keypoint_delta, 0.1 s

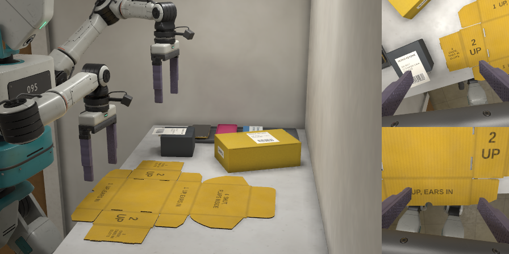R -254 515 1380, 0 100 0, -32 0 -95, 128. L -82 375 1672, 0 100 0, -32 0 -95, 128. Base. Camera 1411, 0 28 96, 100 1 0

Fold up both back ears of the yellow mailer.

R500519500 L500500500500500500500500500
